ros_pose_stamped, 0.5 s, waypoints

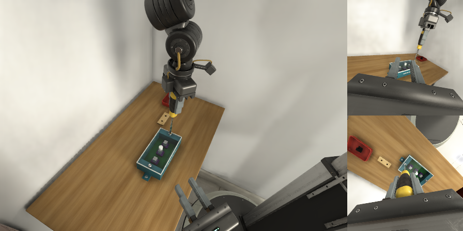R 346 -313 932, 0 0 -100, -30 96 0, 29. L 355 -72 896, 34 -94 0, -94 -34 0, 28. Camera 450 82 1326, -17 -66 -73, -98 15 10
right_pose: {position: {x: 0.3465, y: -0.3127, z: 0.9323}, orientation: {x: 0.150, y: -0.989, z: 0.002, w: 0.000}}
right_gripper: {position: 0.0290}
left_pose: {position: {x: 0.3546, y: -0.0725, z: 0.8959}, orientation: {x: 0.579, y: -0.406, z: 0.579, w: 0.405}}
left_gripper: {position: 0.0278}

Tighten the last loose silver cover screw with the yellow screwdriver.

right_pose: {position: {x: 0.3486, y: -0.3129, z: 0.9403}, orientation: {x: 0.186, y: -0.983, z: 0.000, w: -0.003}}
right_gripper: {position: 0.0001}
left_pose: {position: {x: 0.3543, y: -0.0731, z: 0.8958}, orientation: {x: 0.580, y: -0.405, z: 0.578, w: 0.407}}
